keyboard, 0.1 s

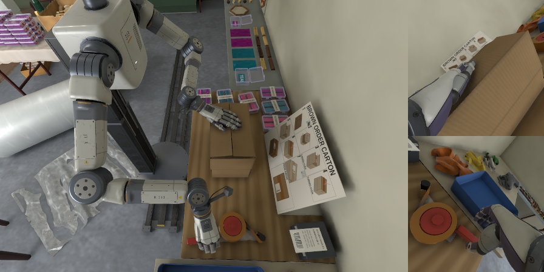R -12 819 114, -2 100 1, 27 1 -96, 56, tips 15 11 125, 21 82 125, 4 82 126, -12 83 122, -27 85 110. L 42 764 558, 36 92 -18, -83 40 39, 30, tips 55 -105 73, 27 -145 94, 4 -155 101, -18 -146 97, -40 -123 85. Base. Camera 1719, -4 82 56, 100 5 0

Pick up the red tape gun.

R> a1 f1 s1 e1 L> f1 x1 index 0 1 1
